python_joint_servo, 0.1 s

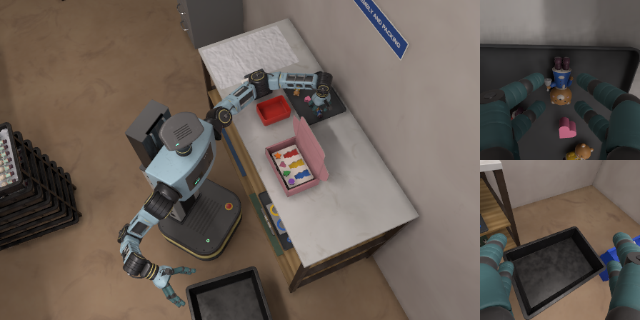R joints -29 25 79 141 88 -89 58, 318 -444 936, 84 13 -53, 27 -94 20, 112, tips 19 -66 131, 19 66 131, -19 66 131, -19 -66 131. L joints 49 81 -34 70 -103 101 -143, 412 620 850, 1 5 -100, -61 -79 -4, 34, tips 19 25 131, 19 -25 131, -19 -25 131, -19 26 131. Torso joints 543. Base. Camera 668 -530 2519, -25 38 -89, 87 49 -3
right.servo_j([-0.503, 0.429, 1.386, 2.468, 1.540, -1.548, 1.014])
right.gripper.move(0.112)
right.move_thumb(0.019, -0.066, 0.131)
right.move_index(0.019, 0.066, 0.131)
right.move_middle(-0.019, 0.066, 0.131)
right.move_ring(-0.019, -0.066, 0.131)
left.servo_j([0.859, 1.418, -0.600, 1.221, -1.802, 1.760, -2.499])
left.gripper.move(0.034)
left.move_thumb(0.019, 0.025, 0.131)
left.move_index(0.019, -0.025, 0.131)
left.move_middle(-0.019, -0.025, 0.131)
left.move_ring(-0.019, 0.026, 0.131)
torso.move(0.543)
base.move(0.000, 0.000, 0.000)

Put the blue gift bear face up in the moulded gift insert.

left.servo_j([0.824, 1.433, -0.612, 1.237, -1.783, 1.720, -2.497])
left.gripper.move(0.042)
left.move_thumb(0.019, 0.029, 0.131)
left.move_index(0.019, -0.029, 0.131)
left.move_middle(-0.019, -0.029, 0.131)
left.move_ring(-0.019, 0.030, 0.131)
